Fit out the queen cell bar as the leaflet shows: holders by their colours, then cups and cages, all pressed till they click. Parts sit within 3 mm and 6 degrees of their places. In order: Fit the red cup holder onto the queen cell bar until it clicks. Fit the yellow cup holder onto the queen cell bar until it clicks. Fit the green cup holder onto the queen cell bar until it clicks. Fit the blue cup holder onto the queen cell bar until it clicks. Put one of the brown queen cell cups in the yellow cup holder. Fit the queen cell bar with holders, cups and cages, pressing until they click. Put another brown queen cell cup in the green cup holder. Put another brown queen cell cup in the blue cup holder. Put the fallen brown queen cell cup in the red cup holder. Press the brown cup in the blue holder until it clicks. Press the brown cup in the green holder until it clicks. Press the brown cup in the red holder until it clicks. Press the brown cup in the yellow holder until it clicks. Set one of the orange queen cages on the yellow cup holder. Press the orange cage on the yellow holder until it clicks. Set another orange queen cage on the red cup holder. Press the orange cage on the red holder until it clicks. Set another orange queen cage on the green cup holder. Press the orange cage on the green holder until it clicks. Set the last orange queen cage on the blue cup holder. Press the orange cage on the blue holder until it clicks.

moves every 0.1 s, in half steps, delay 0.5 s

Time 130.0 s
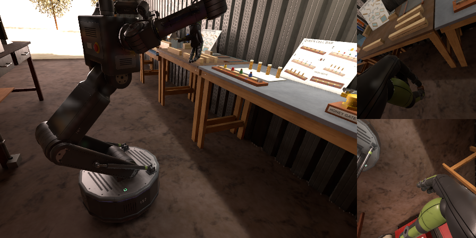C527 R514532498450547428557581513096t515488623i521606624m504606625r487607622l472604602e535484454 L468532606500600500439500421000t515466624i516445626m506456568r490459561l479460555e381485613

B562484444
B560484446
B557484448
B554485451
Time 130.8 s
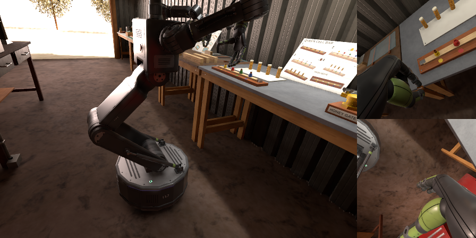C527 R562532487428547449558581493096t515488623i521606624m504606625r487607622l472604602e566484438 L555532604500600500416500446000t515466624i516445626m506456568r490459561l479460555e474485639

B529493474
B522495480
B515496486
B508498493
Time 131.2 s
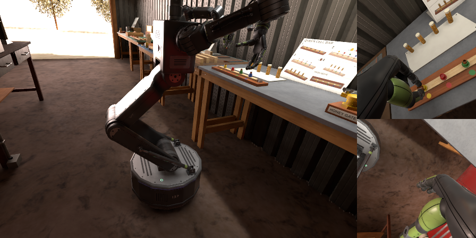C527 R580532477422547459557581485096t515488623i521606624m504606625r487607622l472604602e577484428 L590532594500600500409500458000t515466624i516445626m506456568r490459561l479460555e514485641

hold
hold
hold
hold
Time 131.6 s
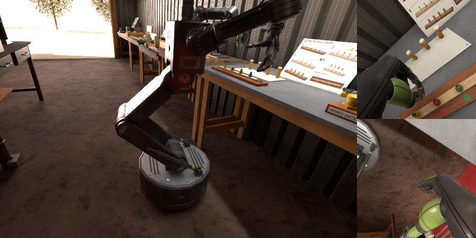C527 R590532471419547466555581481096t515488623i521606624m504606625r487607622l472604602e583484422 L609532586500600500406500466000t515466624i516445626m506456568r490459561l479460555e538485639

hold
hold
hold
hold
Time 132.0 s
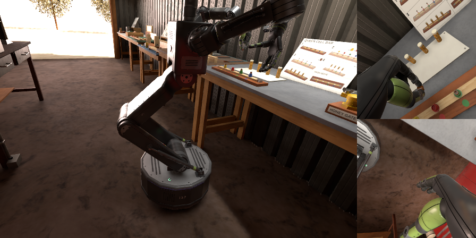C527 R591532469418547467555581480096t515488623i521606624m504606625r487607622l472604602e584484421 L611532584500600500406500467000t515466624i516445626m506456568r490459561l479460555e541485638

hold
hold
L509508508502500501500
L523520517506500502500
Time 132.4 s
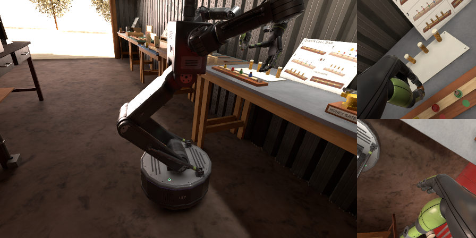C527 R591532470418547467555581480096t515488623i521606624m504606625r487607622l472604602e584484421 L612532585500600500406500467000t515466624i516445626m506456568r490459561l479460555e541485638

L534528523515500504500
L539532526527500507500
L541534526533500510500
L541536526533500510500
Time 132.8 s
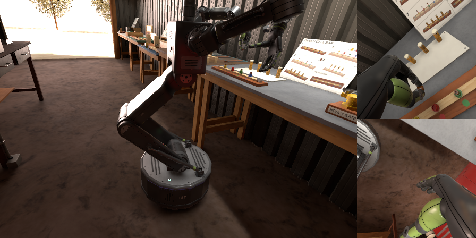C527 R591532470418547467555581480096t515488623i521606624m504606625r487607622l472604602e584484421 L611532585500600500406500467000t515466624i516445626m506456568r490459561l479460555e541485638

L543536527533500510500
L542536529533500510500
L541536526533500510500
L541538526533500510500
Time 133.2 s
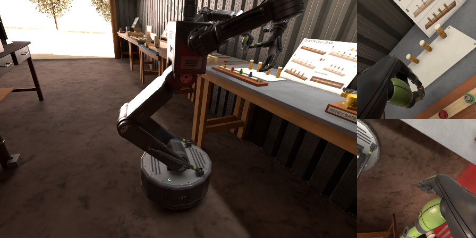C527 R591532470418547467555581480096t515488623i521606624m504606625r487607622l472604602e584484421 L618538590496599512406500467000t515466624i516445626m506456568r490459561l479460555e547486635

L540538528534500508500
L540538528534500508500
L541540526533500510500
L539542526533500510500
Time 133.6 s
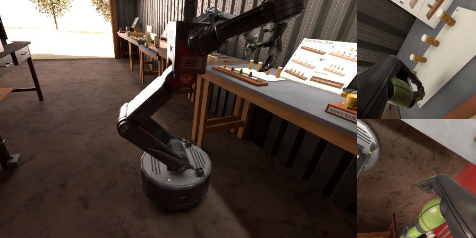C527 R591532470418547467555581480096t515488623i521606624m504606625r487607622l472604602e584484421 L628546597488593536406501467000t515466624i516445626m506456568r490459561l479460555e558487627

L532548522531500509500
L523550517529500508500
L513542510524500506500e527546468
L503528503516500503500e515540485
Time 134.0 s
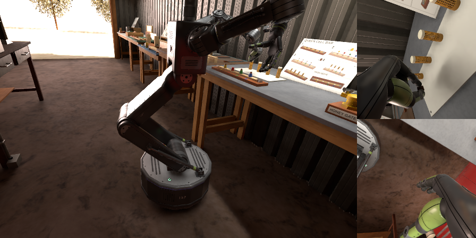C527 R591532469418547467555581480096t515488623i521606624m504606625r487607622l472604602e584484421 L637554603481580558406502467000t515466624i516445626m506456568r490459561l479460555e568490617

L497514501508500501500
hold
hold
hold
